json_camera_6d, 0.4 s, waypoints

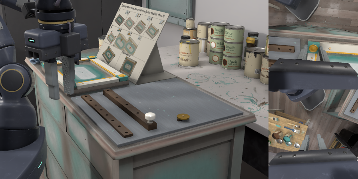R -139 1 701, 1 94 34, 62 -27 73, 26. L -234 -30 1326, 1 94 35, -47 -30 83, 37. Base. Camera 480, -1 -94 -35
{"right": {"position": [-0.139, 0.001, 0.701], "rotation": [-0.783, -0.211, 0.585, 0.621, -0.273, 0.734], "gripper": 0.026}, "left": {"position": [-0.234, -0.030, 1.326], "rotation": [-0.885, 0.173, -0.433, -0.466, -0.303, 0.831], "gripper": 0.037}, "base": [0.000, 0.000, 0.000]}

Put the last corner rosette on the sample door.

{"right": {"position": [-0.139, 0.001, 0.701], "rotation": [-0.783, -0.212, 0.584, 0.621, -0.273, 0.734], "gripper": 0.026}, "left": {"position": [-0.235, -0.026, 1.327], "rotation": [-0.884, 0.171, -0.434, -0.466, -0.302, 0.831], "gripper": 0.052}, "base": [0.000, 0.000, 0.000]}
